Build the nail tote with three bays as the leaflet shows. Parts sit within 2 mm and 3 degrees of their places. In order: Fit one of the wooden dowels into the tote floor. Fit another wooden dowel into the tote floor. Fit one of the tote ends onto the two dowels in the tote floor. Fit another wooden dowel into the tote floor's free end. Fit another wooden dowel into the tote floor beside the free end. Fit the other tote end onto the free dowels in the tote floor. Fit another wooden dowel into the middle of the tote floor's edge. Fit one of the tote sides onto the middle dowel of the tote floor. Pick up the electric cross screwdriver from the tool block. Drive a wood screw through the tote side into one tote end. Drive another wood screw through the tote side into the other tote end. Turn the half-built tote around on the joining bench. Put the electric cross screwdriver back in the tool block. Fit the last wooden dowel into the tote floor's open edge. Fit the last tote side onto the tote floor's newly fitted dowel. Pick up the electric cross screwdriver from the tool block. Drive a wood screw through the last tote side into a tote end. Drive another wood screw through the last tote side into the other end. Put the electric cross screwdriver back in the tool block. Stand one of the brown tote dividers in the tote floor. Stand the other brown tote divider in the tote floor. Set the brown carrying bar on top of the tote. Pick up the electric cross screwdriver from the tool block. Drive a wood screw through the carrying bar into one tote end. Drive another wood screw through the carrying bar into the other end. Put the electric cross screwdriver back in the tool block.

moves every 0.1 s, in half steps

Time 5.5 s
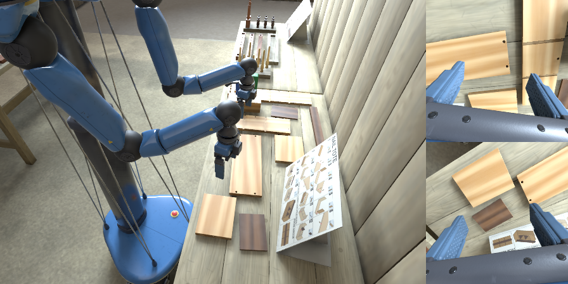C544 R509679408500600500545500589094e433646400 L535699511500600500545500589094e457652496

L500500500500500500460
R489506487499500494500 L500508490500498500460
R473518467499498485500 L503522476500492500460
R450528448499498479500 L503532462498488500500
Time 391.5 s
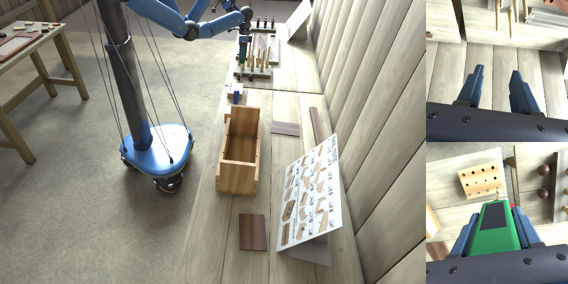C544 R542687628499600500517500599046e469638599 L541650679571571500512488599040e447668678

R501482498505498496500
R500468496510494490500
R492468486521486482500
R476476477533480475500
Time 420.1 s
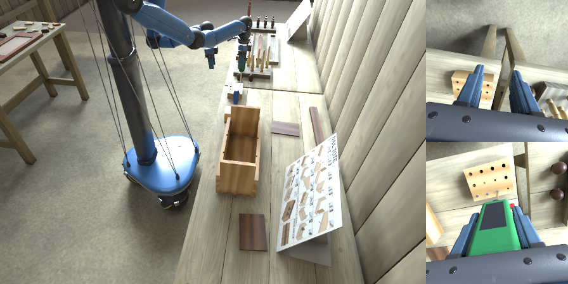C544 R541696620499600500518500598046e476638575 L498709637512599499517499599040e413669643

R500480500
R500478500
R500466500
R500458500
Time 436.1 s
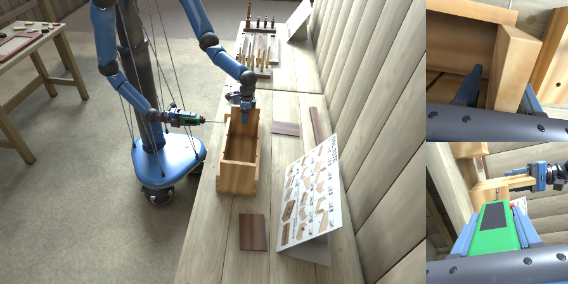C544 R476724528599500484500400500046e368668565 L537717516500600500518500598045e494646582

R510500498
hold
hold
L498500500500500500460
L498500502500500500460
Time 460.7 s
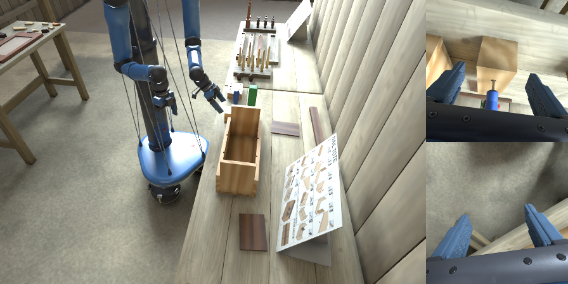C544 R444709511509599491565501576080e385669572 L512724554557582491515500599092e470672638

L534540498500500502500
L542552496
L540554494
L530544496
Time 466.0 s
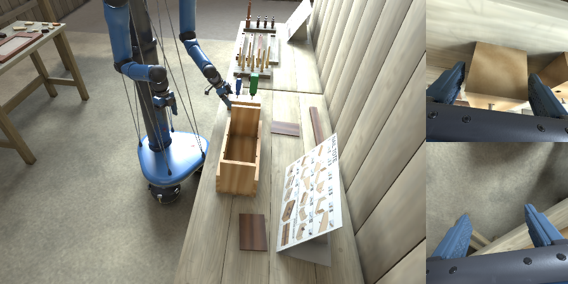C544 R444709511509599491565501576080e385669572 L528738582557582491515500599092e461669657

hold
hold
hold
L480470504
L460442506
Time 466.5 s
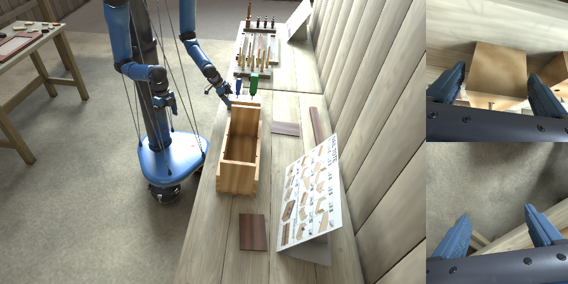C544 R444709511509599491565501576080e385669572 L526735583557582491515500599092e461669659

L454434506500498502500
L456434498500496504500
L460438472502488512500
L469444442504480520500
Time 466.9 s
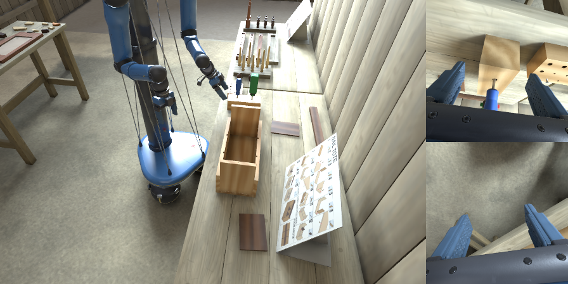C544 R444709511509599491565501576080e385669572 L516721581554584494511500599092e464669662

L501452418510488522500
L535462408516500522500
L565474415518508520500
L585484429516514516500
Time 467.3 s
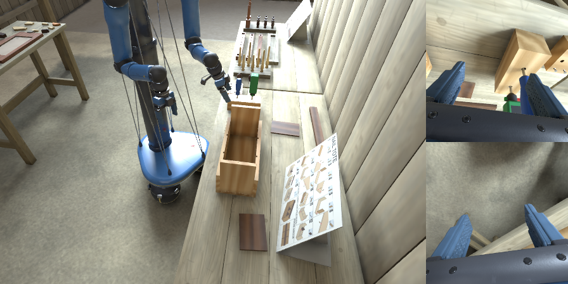C544 R444709511509599491565501576080e385669572 L522713563540592504509491599092e472672635

L601490445512516514500
L610494459508514514500
L614498471506512514500
L618500479504510516500
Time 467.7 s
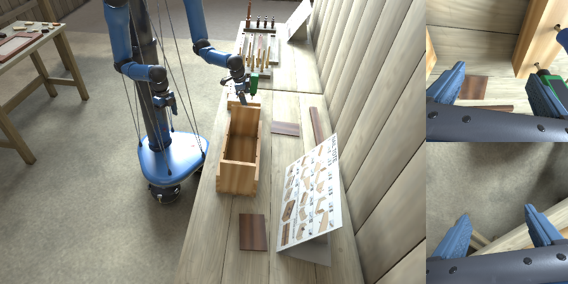C544 R444709511509599491565501576080e385669572 L546711553530595508521485597092e485667615

L618504491500508516500
L618504503498504518500
L614506517494498522500
L608506525490492524500
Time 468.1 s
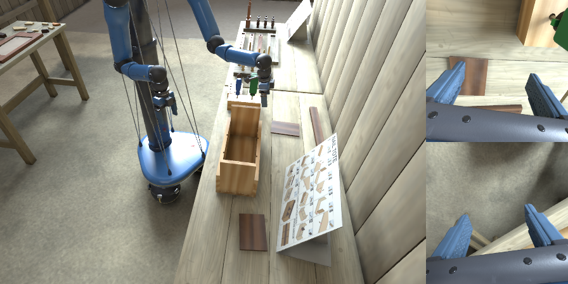C544 R444709511509599491565501576080e385669572 L572713553515599506526490596092e505657605

L586506527488488524500
L560504525490486520500
L530502516494490512500
hold
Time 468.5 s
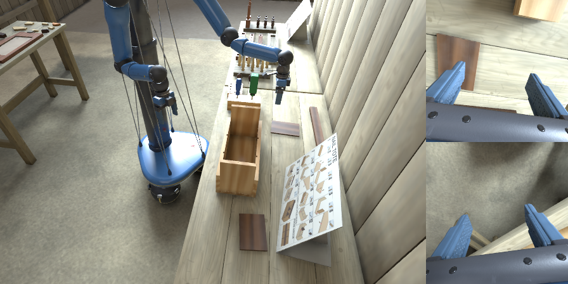C544 R444709511509599491565501576080e385669572 L586714558500600500518500598092e521648604

R498500500
hold
hold
hold
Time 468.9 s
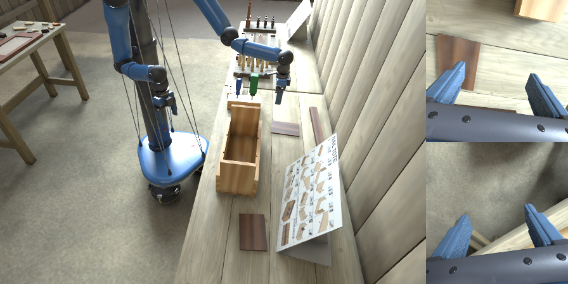C544 R444709511509599491565501576080e385669572 L586714558500600500518500598092e521648604

L502502500
hold
hold
hold
B502500500
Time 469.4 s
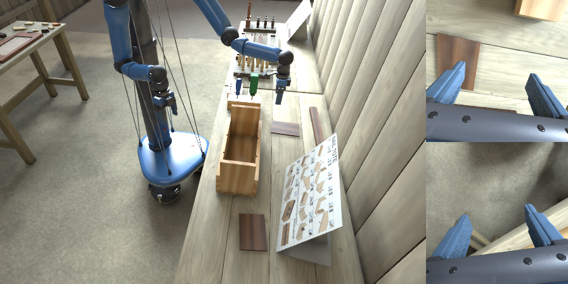C544 R444709511509599491565501576080e385669572 L586714558500600500518500598092e521648603

B508497500
B515492500
B522488500
B527485500
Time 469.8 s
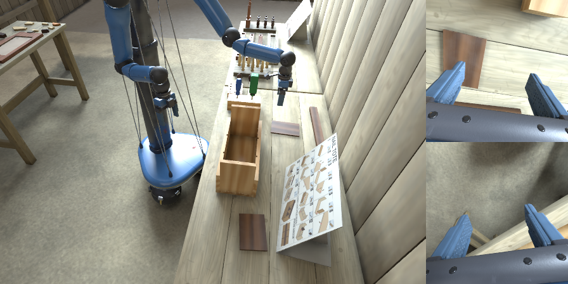C544 R446708506509599491565501576080e388669567 L588714553500600500518500598092e523648598

B531483500
B531483500
B529485500
B525487500
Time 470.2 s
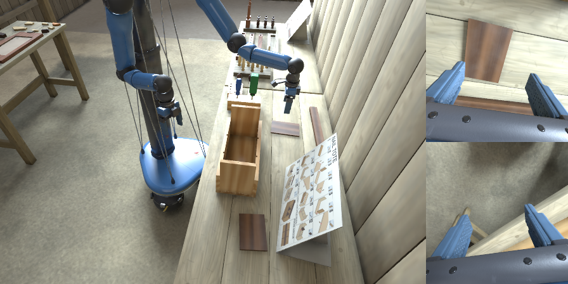C544 R452709490509599491565501576080e393669552 L594714537500600500518500598092e529648583

B519490500
B512493500
hold
hold
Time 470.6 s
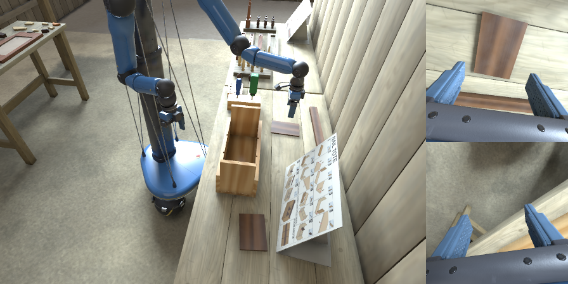C544 R455709484508599492565501576080e396669546 L597714531500600500518500598092e531648577

hold
hold
hold
hold
